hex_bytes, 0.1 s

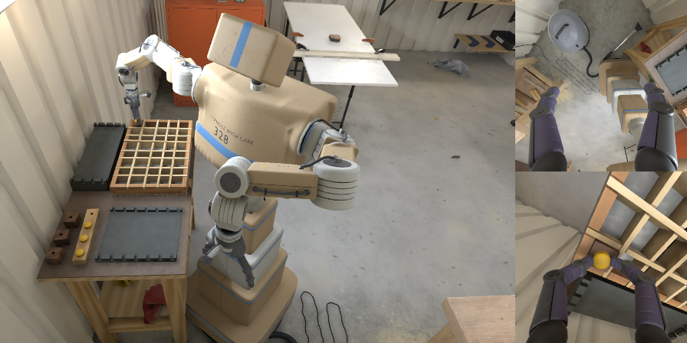R -508 1053 1400, -1 100 -2, 50 -1 -87, 21, tips 0 -18 146, 0 19 146. L -12 802 471, 0 100 0, -81 0 58, 126, tips 0 75 146, 0 -74 147. Base. Camera 1137, 6 69 72, 100 -8 0

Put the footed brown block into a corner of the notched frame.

7FB801824800800800F20800800800800800800800800800800800800000800800800800800800800800800
